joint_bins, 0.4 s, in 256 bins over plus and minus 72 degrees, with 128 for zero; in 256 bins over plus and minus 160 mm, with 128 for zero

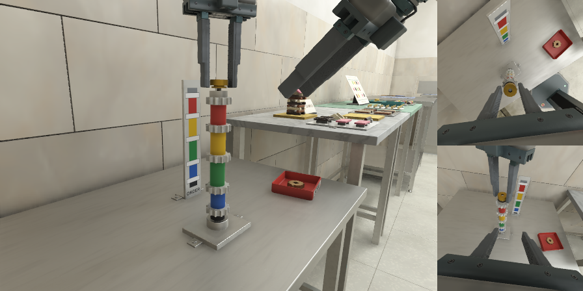R joints 131 -9 -101 114 -94 89 132, 499 116 311, 69 -14 -71, -20 -98 0, 66. L joints 107 25 -85 83 104 -104 -158, 649 131 321, 0 0 -100, -61 -80 0, 46. Torso joints 581. Base. Camera 385 588 318, 49 -84 -23, -86 -50 1

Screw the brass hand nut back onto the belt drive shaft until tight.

128 128 128 128 128 128 128 131 132 128 121 129 132 133 211 91 129 128 128 128
